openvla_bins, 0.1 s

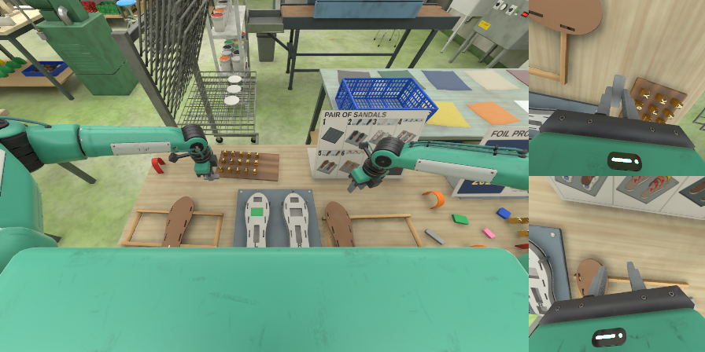R 357 46 686, -1 55 84, 96 -25 17, 38. L -220 -2 727, 0 55 84, -7 -84 54, 19. Base. Head 0 57. Camera 1503, 0 -55 -84

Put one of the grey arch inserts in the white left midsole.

128 128 128 128 128 128 88 139 137 121 128 140 146 35 128 128 128 128 128
